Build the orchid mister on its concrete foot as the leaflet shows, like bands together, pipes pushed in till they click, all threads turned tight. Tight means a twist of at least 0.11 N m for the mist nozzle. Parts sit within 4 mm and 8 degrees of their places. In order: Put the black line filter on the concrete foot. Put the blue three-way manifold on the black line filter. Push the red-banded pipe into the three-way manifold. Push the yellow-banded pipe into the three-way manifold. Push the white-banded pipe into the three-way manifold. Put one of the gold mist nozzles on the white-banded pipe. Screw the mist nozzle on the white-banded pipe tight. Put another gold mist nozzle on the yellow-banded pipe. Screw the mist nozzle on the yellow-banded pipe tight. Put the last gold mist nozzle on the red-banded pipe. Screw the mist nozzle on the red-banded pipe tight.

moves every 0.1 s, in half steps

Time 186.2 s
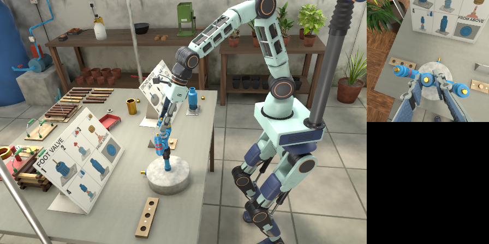C534 R470648470459590484463499593027e569553522

hold
hold
hold
R500496500
R501468502
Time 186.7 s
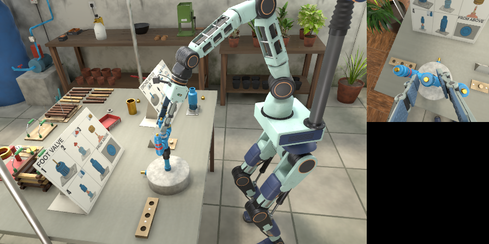C534 R470647470459590484463499593045e570553522

R503438505501502498500
R508428521502508493500
R513434540501514489500
R521456569501516487500
R526476590502516485500
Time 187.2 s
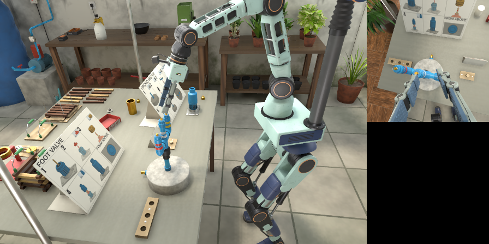C534 R474631482465593490473500596045e577550523

R530490602503516487500
R530494602504516493500
R522496604503518495500
R512496605503518497500
R501498605504516499500
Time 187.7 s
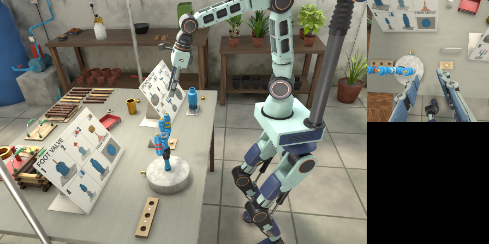C534 R479629511469595497488499599045e586548524

R497498604504516499500
R500498606504518499500
R504500607504516499500
R510500607504516501500
R514500606504516501500
